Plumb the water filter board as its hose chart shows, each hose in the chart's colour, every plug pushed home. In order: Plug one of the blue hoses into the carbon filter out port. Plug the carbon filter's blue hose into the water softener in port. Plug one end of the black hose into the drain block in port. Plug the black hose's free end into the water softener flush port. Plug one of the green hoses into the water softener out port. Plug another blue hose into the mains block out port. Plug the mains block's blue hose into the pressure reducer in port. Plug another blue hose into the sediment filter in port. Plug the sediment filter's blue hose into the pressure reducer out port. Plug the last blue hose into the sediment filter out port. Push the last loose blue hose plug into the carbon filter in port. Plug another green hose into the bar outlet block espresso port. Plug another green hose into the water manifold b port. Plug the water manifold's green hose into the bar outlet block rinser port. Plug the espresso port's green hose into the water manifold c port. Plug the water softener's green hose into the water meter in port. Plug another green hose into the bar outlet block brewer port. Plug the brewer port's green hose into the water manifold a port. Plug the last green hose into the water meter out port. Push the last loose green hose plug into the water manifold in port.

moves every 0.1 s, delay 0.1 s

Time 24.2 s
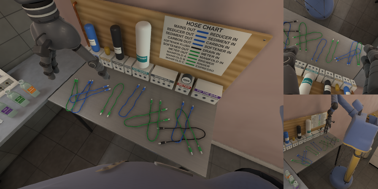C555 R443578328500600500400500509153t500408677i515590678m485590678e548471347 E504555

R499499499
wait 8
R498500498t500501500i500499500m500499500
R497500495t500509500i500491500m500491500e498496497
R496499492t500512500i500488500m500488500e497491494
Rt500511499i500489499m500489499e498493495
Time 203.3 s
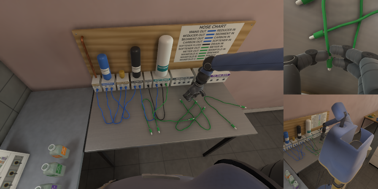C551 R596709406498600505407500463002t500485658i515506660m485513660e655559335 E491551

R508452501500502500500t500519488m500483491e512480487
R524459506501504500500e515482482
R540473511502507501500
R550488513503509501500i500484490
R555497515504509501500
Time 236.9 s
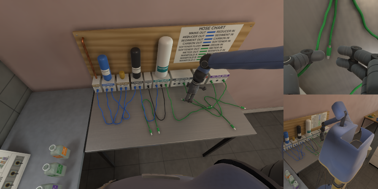C551 R590709407495600502463500407025t500476659i515523660m485523660e653560338 E491551

R498520499
R498524498500501500500
R498522499500502500500e491511508
R498517498
R499512497t500504500i500496500m500496500
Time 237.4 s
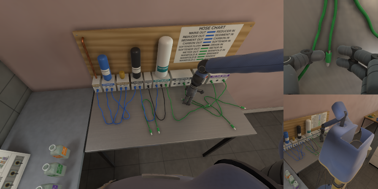C551 R590719407495600502461500408026t500475659i515523660m485523660e650564340 E491551

R500507496t500505500i500495500m500495500
R500505497t500505500i500495500m500495500
Rt500499500i500495500m500495500
Ri500495500m500495500
Ri500495500m500495500
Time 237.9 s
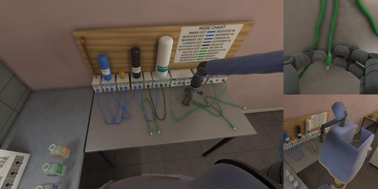C551 R590721407496600504461501408018t500477658i515517660m485517660e650566341 E491551

Ri500495500m500495500
Ri500495500m500495500
Ri500495500m500495500
Ri500495500m500495500
Ri500495500m500495500
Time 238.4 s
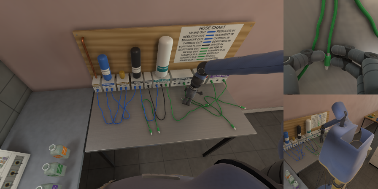C551 R590721407496600503461501408012t500476658i515510660m485510660e650566341 E491551

Ri500495500m500499500
Ri500495500
Rt500507499i500498499m500496498
Rt500511497i500496497m500493496
Rt500514495i500494495m500490495
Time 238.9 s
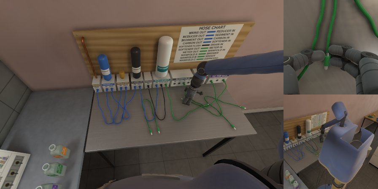C551 R590721407496600503461501408007t500477658i515505660m485508661e650566341 E491551

Ri500493495
Rm500490495
Rt500511496i500492496
hold
R500499497
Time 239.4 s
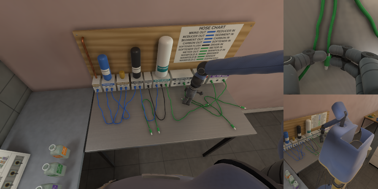C551 R590721407495600503461501408005t500480658i515505660m485508661e650566341 E491551

R500496497
R500492498
R499484498
R499478498
R499483499
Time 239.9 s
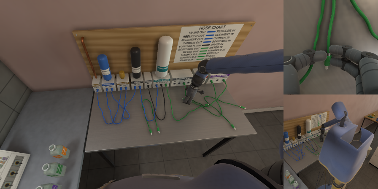C551 R590717406495600503461501408004t500480658i515505661m485508661e651564340 E491551

Rt500511495i500491495m500488494
hold
hold
R499498499
R499496499t500514493i500489493m500486492
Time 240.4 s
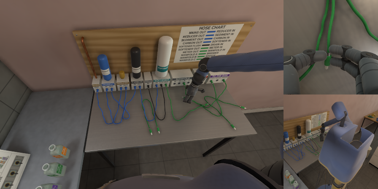C551 R590714407495600502461500408004t500480658i515505661m485508662e652563339 E491551

R499486499t500520489i500485489m500481488
R499473498t500521487i500483488m500479487
R500458496500501500500t500521487e510481491
R502447491500503500500t500521487e515476485
R507446477499510499500e521479477
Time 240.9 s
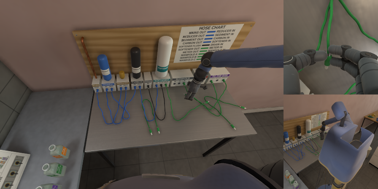C551 R590701406495600503460501409002t500481659i515504660m485508662e655558336 E491551

R512452462499517499500i500484489m500479487e528484467
R515461452499522499500
R516468447498524499500
R517472445497526499500
R517472446497527499500
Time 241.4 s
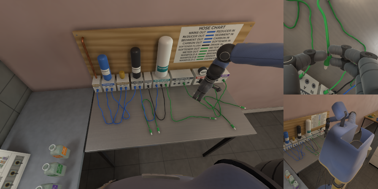C551 R597679384497600504429501429002t500481659i515504661m485507662e670550316 E491551

R517475452497528500500e523498456
R515480461497527501500
R510489482497523503500
R504500503498519505500
R499511528499513507500
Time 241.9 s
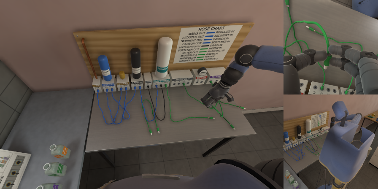C551 R604671367495600502405496470002t500481659i515504661m485507662e681551295 E491551

R494519546499507508500
R491522554500503507500e485501535
R490523555501500507500
R489522556502499507500
R490523554503499507500
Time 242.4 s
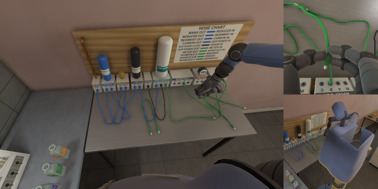C551 R601681392482598502404483480002t500481659i515504661m485507662e674551308 E491551

R490524553503499506500e476510536
R491523550503500506500e476511535
R492519542502500504500
R495517532502499502500
R496514525
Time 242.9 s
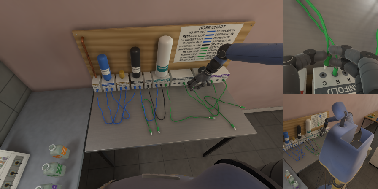C551 R597694418472596503406473480002t500481659i515504661m485507661e662556327 E491551

R497513518
R498506510
hold
hold
hold
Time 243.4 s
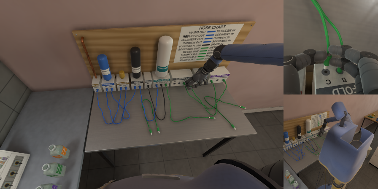C551 R597699425472596505406474479002t500481659i515504661m485507661e657559333 E491551

hold
hold
R498498501500496502500
R498497503501494503500
R499498503501496502500
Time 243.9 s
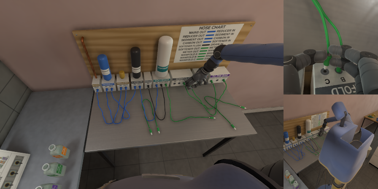C551 R596698426470595504407472476002t500481659i515504661m485507661e657559334 E491551

R499498501500498501500
R498498501
R498498502
R499498502
R499498503
